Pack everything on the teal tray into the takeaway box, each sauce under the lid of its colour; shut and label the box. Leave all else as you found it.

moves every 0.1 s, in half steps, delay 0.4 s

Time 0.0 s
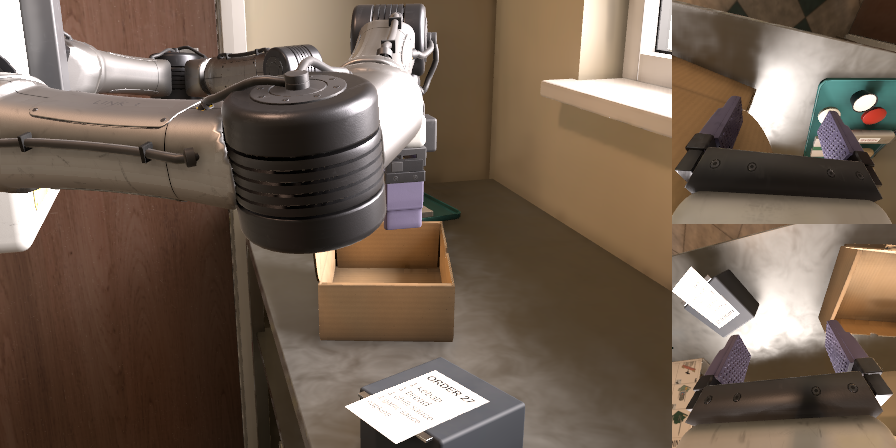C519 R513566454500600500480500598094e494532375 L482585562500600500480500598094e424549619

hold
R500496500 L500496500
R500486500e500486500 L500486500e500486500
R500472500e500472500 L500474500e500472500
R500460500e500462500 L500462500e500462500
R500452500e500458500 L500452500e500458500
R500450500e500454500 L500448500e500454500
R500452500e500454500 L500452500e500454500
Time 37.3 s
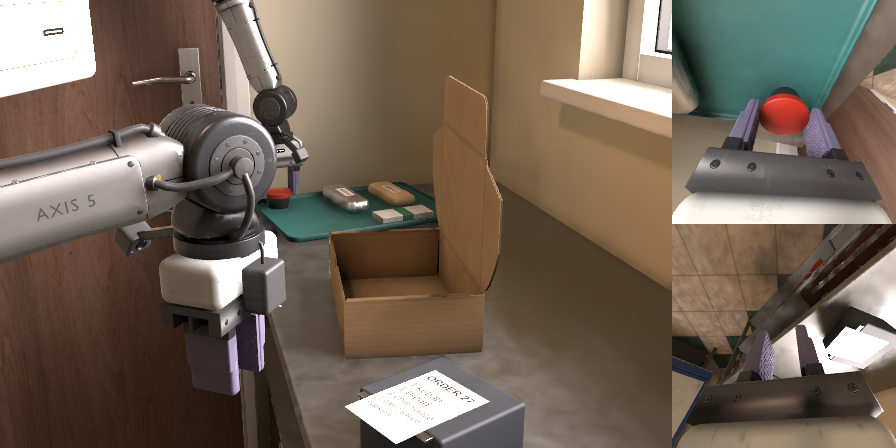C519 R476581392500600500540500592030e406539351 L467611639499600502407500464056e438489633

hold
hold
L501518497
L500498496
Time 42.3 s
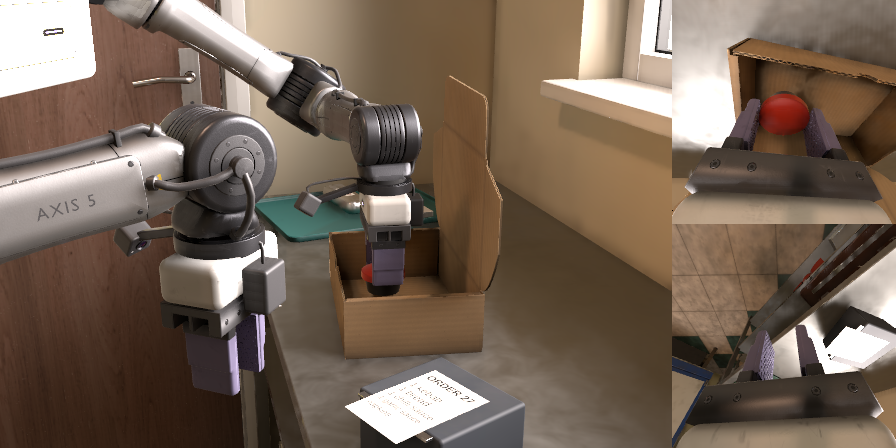C519 R476581392500600500540500592030e406539351 L513599486500600501492499600056e487550564

L501516502
hold
hold
hold
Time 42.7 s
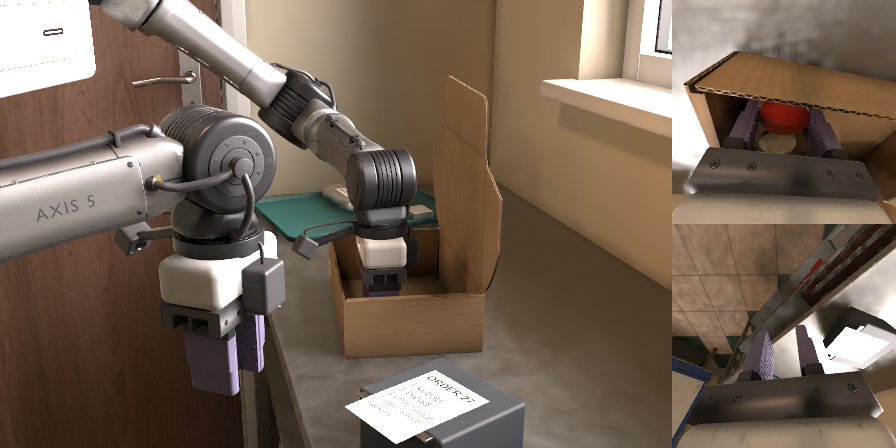C519 R476581392500600500540500592030e406539351 L512611487500600500492500600056e483555562

L500500500500500500510
L500500500500500500508
hold
hold
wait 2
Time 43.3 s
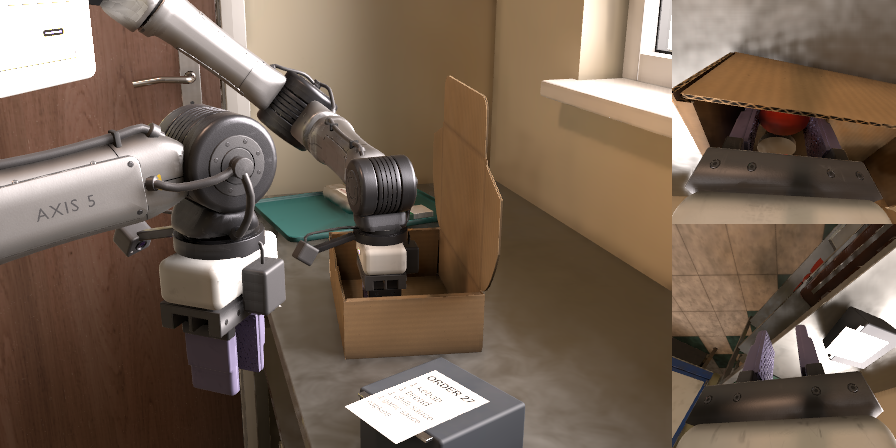C519 R476581392500600500540500592030e406539351 L512613487500600500492500600056e483555562

L500494500
L500468500
L503440501500500500507
L507418508
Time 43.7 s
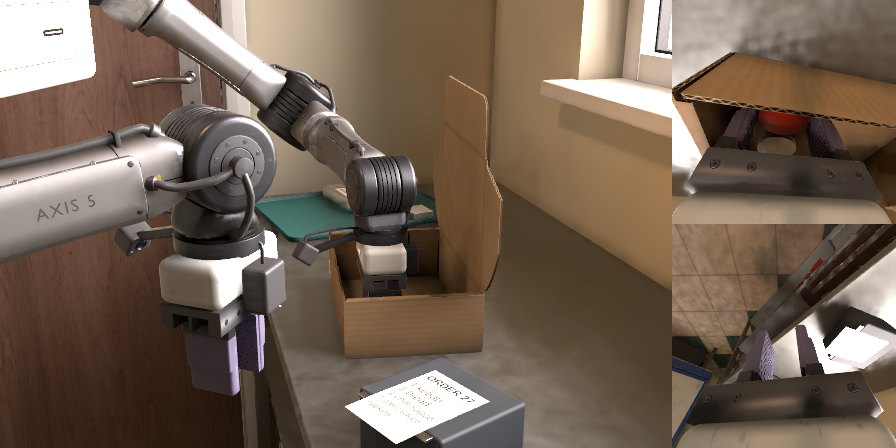C519 R476581392500600500540500592030e406539351 L512613487500600500492500600064e483555562

L510412520500496500500
L506438550500484500500
L498474578500470500500e485482572
L490498597501462502500e470486587
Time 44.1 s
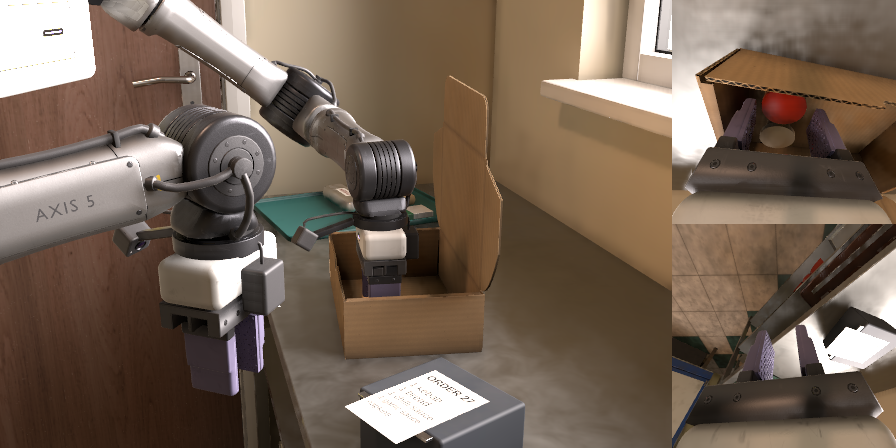C519 R476581392500600500540500592030e406539351 L512606487500600500492500600064e484553563

L490506604501462502500
L492506605500464500500
L491506606500464500500
L491506606500462500500
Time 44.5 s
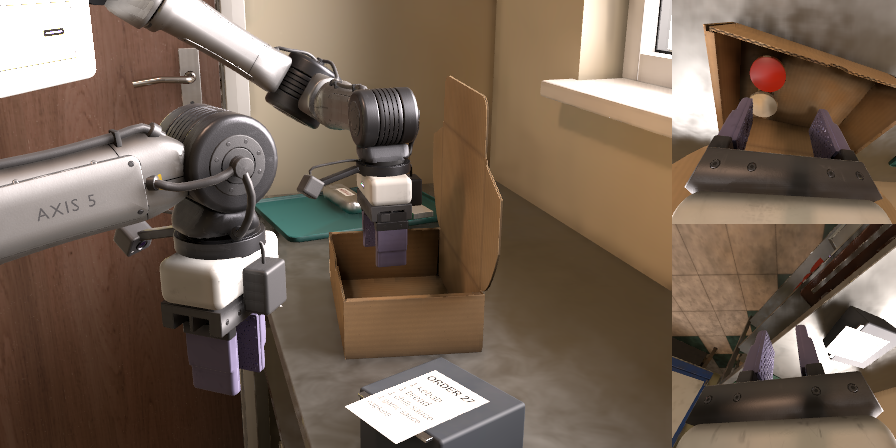C519 R476581392500600500540500592030e406539351 L513592497501600500480500598071e485548574

L491506606500462500500
L491504606500464500500
L492504605500464500500
L492506605500462500500e455444566
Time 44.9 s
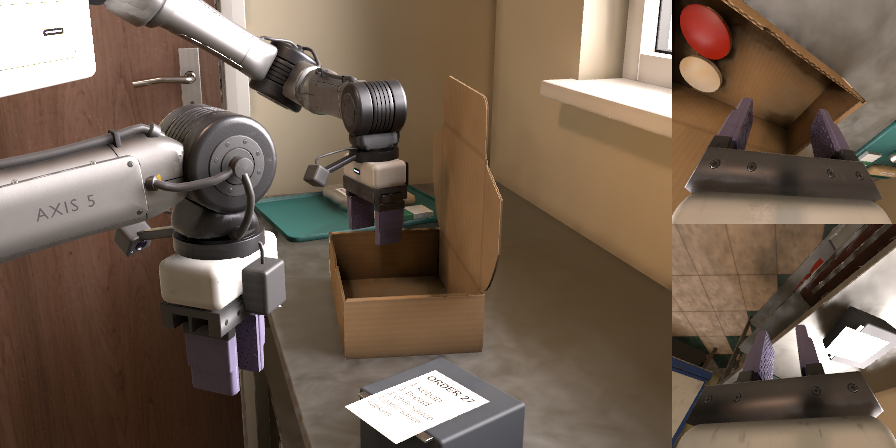C519 R476581392500600500540500592030e405539351 L511594520500600500453500588071e475545593

L491506606500462500500
L491504606501464502500
L491504606500464500500
L492506605500462500500
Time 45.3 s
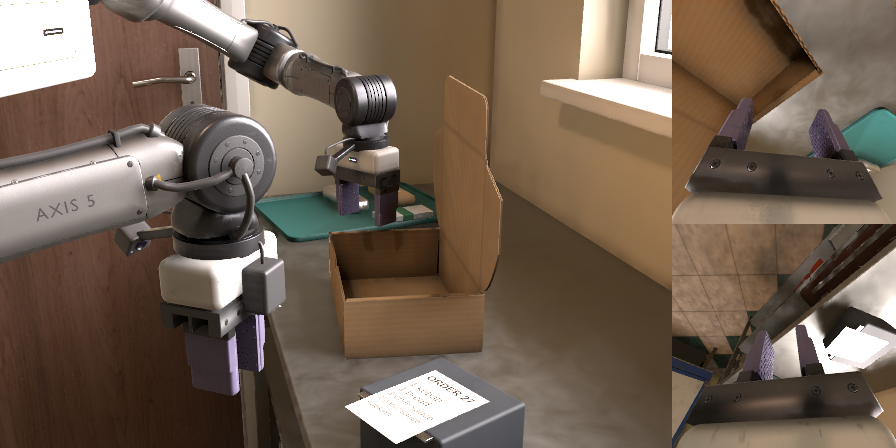C519 R476581392500600500540500592030e405539351 L509594543500600500430500571071e464536610

L491506606500462500500
L490504604500464500500
L490504604500464500500
L491506606500462500500
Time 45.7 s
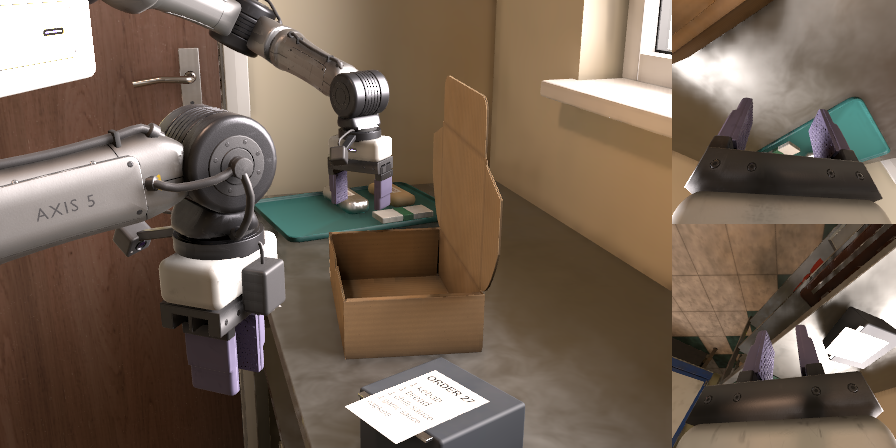C519 R476581392500600500540500592030e405539351 L508596567500600500412500548071e455523623

L491506606500464500500
L491504606500464500500
L492504605500462500500
L491504606500462500500
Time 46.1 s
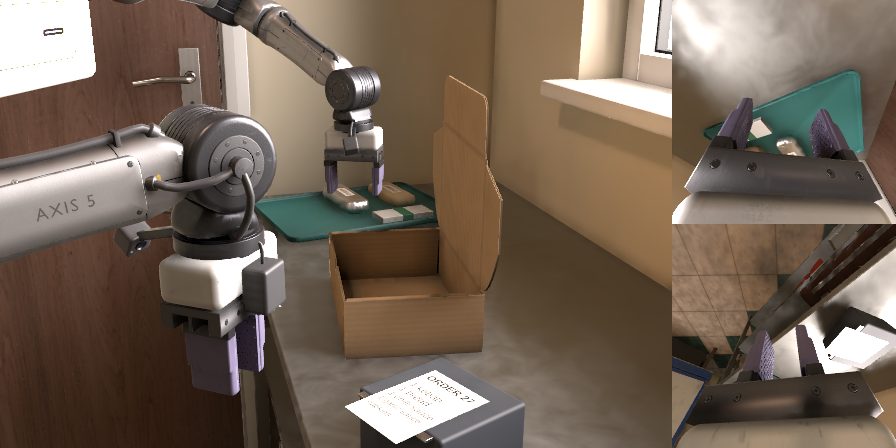C519 R476581392500600500540500592030e406539351 L506597590500600500402500521071e448509629

L490504604501464502500
L491504606501464502500
L493504597500466500500
L494502560502478499500
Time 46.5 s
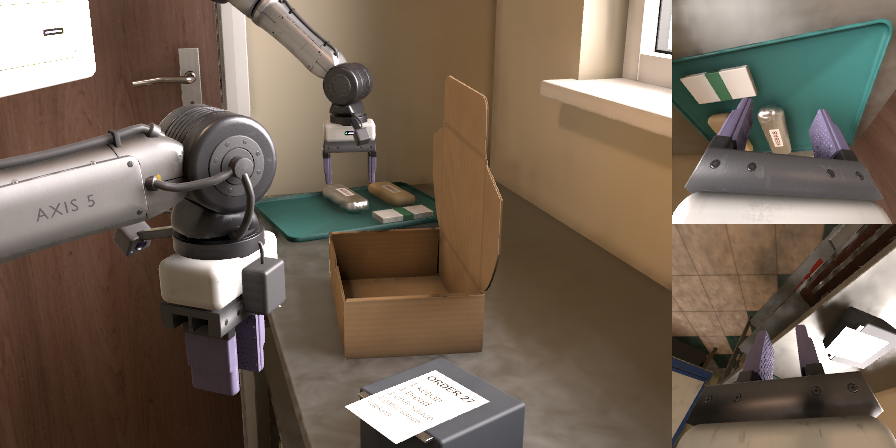C519 R476581392500600500540500592030e406539351 L504598613500600500400500493071e444499632

L498502520
hold
hold
hold
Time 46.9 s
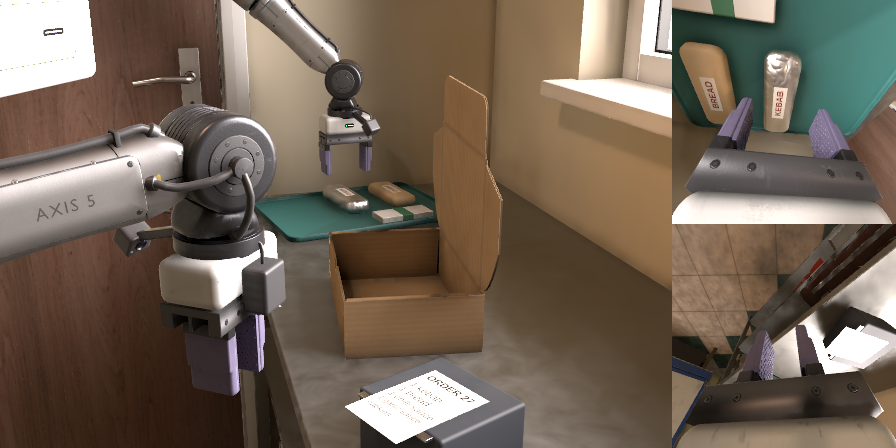C519 R476581392500600500540500592030e406539351 L502599636500600499406499466071e443496632

hold
L500530500
L500558500
L500566500
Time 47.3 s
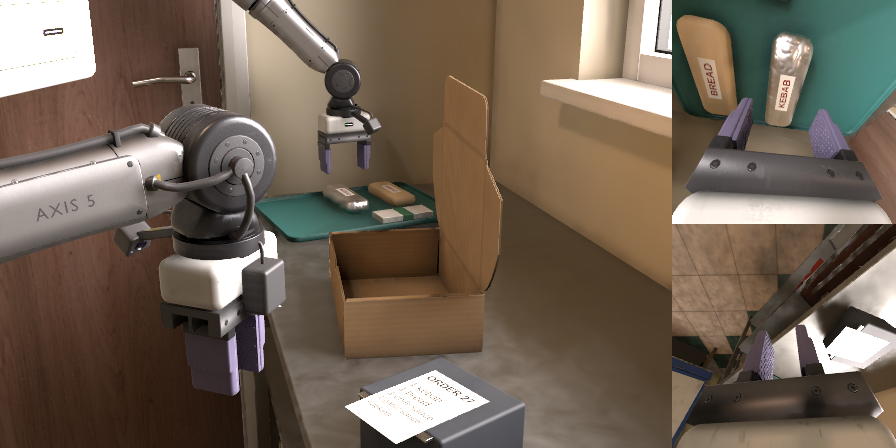C519 R476581392500600500540500592030e406539351 L502599639500600500407500463071e443496632

L501556502500498500500
L501546502
L500534500
L499520498
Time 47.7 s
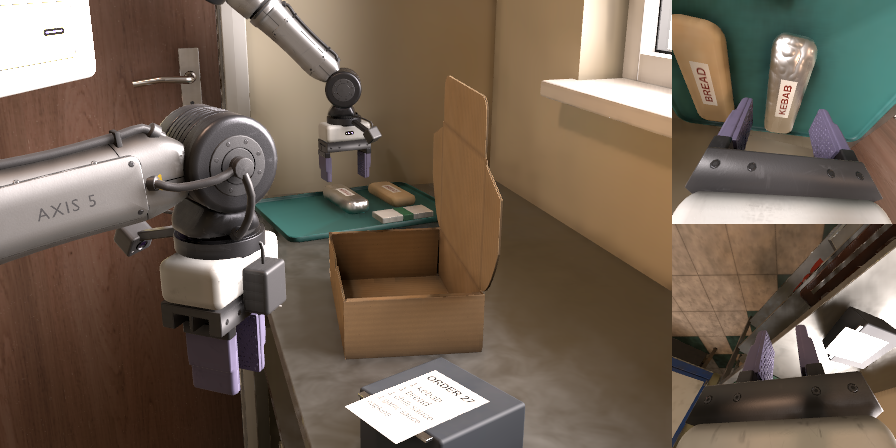C519 R476581393500600500540500592030e406539351 L502605639500600500407500463071e444502632

hold
hold
L501498502500500500476
hold
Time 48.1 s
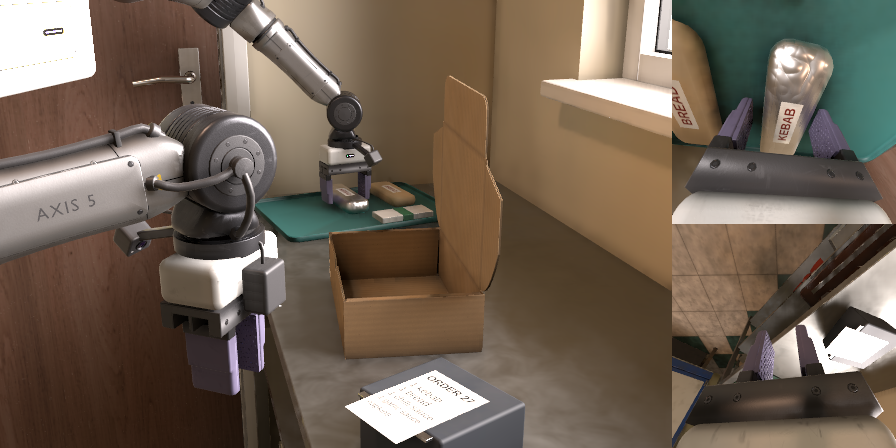C519 R476581392500600500540500592030e406539351 L502616639500600500408500462071e445512630

L500500500
hold
hold
hold
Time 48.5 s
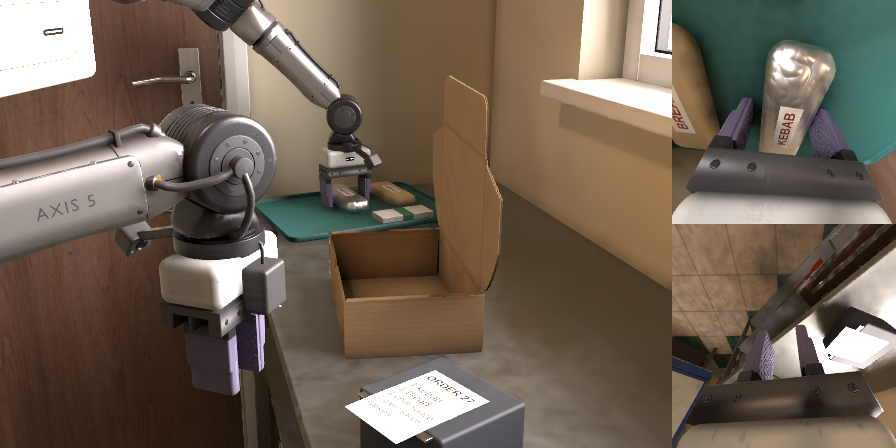C519 R476581392500600500540500592030e406539351 L502616639500600500408500462071e445512630

L500496500500500500496
L500472500
L500444500
L502430503
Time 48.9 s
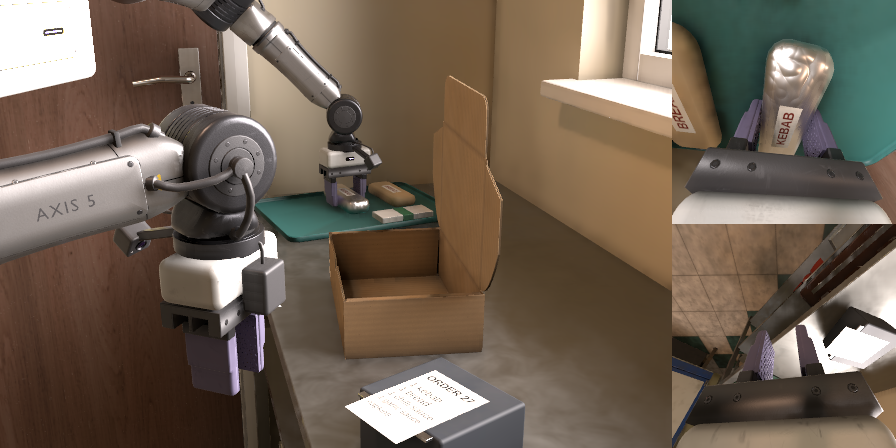C519 R476581392500600500540500592030e406539351 L502616639500600500408500462049e445512630

L501432502
L500458500
hold
hold
